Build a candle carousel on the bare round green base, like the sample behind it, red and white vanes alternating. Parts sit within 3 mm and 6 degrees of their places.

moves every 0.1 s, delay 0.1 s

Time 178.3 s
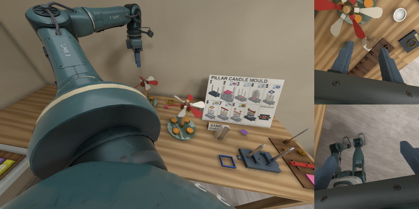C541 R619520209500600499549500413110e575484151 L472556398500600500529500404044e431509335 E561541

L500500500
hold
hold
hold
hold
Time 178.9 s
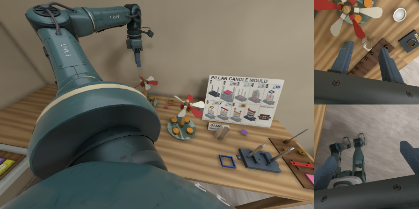C541 R619520209500600499549500413110e575484151 L472556398500600500529500404044e431509335 E561541

done
